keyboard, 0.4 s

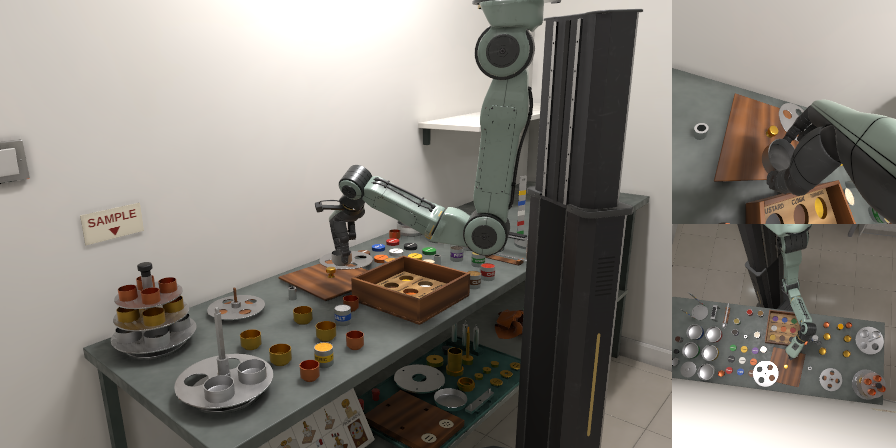R -5 534 1507, 1 100 0, -22 0 98, 34, tips 20 20 149, 19 90 150, 8 54 76, -14 52 68. Camera 657, -1 28 96, 100 4 0

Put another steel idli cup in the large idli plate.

> a59 s44 q19 x15
